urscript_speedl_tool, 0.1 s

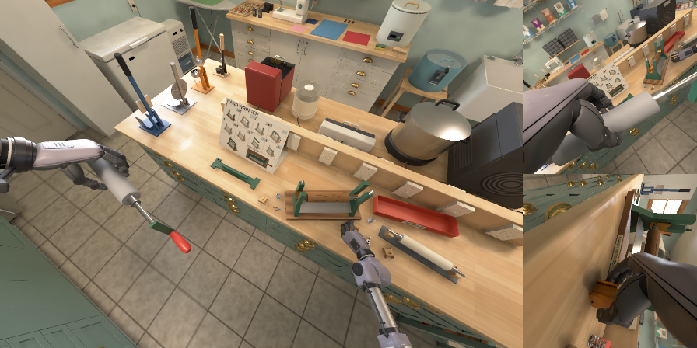R 444 872 182, 53 57 63, -77 1 63, 46, tips 15 16 124, 23 77 125, 5 77 125, -14 78 122, -35 78 109. L -381 394 214, 11 99 -9, -64 0 -76, 38, tips 15 -19 125, 23 -72 126, 5 -72 126, -13 -73 122, -33 -71 109. Base. Head 0 60. Camera 902, 0 87 50, 100 0 0

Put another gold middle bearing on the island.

speedl(in_tool([-0.045, -0.003, -0.032, 0.00, 0.00, 0.00]), a=5) # right
rq_move(130) # right
set_thumb([0.000, 0.000, 0.000]) # right
set_index([0.000, 0.000, 0.000]) # right
set_middle([0.000, 0.000, 0.000]) # right
set_ring([0.000, 0.000, 0.000]) # right
set_little([0.000, 0.000, 0.000]) # right
speedl(in_tool([0.000, 0.000, 0.000, 0.00, 0.00, 0.00]), a=5) # left
rq_move(193) # left
set_thumb([0.000, 0.000, 0.000]) # left
set_index([0.000, 0.000, 0.000]) # left
set_middle([0.000, 0.000, 0.000]) # left
set_ring([0.000, 0.000, 0.000]) # left
set_little([0.000, 0.000, 0.000]) # left
set_base([0.000, 0.000, 0.00])
set_head([0.00, 0.00])
